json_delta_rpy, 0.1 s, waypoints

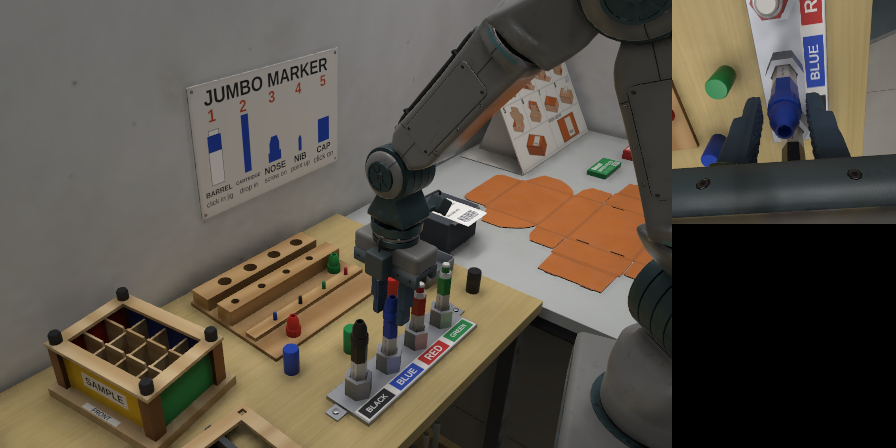R 423 -15 108, 0 0 -100, -94 34 0, 33. Camera 204 667 652, 36 -79 -49, -91 -41 0

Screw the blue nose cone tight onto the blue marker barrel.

{"arm": {"position": {"x": -0.4, "y": 0.1, "z": 0.2}, "rotation": {"roll": -0.4, "pitch": -0.2, "yaw": 41.3}}}
